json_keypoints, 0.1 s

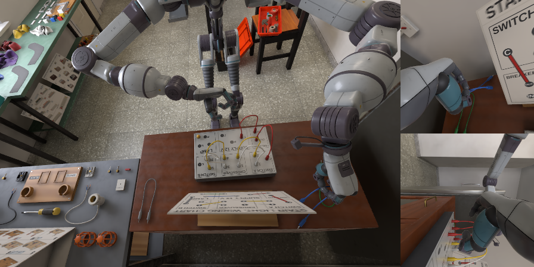R 565 1 128, 73 49 -48, -42 87 25, 28, tips 24 25 133, 24 92 135, 9 54 93. L 897 277 128, 0 1 -100, -94 -34 -1, 0, tips 24 -49 134, 28 -65 136, 9 -56 79. Base. Camera 1030 -27 799, -49 -12 -86, 3 99 -16
{"right": {"points": [477.9, -57.3, 185.6, 575.3, -20.1, 121.5, 555.2, 22.0, 133.5], "thumb": [24.0, 24.6, 133.1], "index": [24.5, 91.9, 135.1], "middle": [8.8, 54.5, 92.5]}, "left": {"points": [896.6, 276.5, 248.3, 887.7, 273.9, 128.2, 906.5, 280.6, 128.3], "thumb": [23.8, -48.7, 133.9], "index": [27.8, -64.6, 135.8], "middle": [8.7, -55.7, 78.8]}, "base": [0.0, 0.0, 0.000]}

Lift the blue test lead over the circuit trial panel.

{"right": {"points": [477.9, -57.4, 185.5, 575.4, -20.2, 121.5, 555.1, 22.1, 133.5], "thumb": [24.6, 24.6, 133.6], "index": [24.3, 92.0, 135.0], "middle": [8.8, 54.5, 92.6]}, "left": {"points": [896.6, 269.5, 289.3, 886.8, 266.2, 169.3, 905.0, 274.3, 169.2], "thumb": [26.1, -64.9, 124.4], "index": [30.8, -49.0, 125.3], "middle": [8.7, -55.7, 78.7]}}
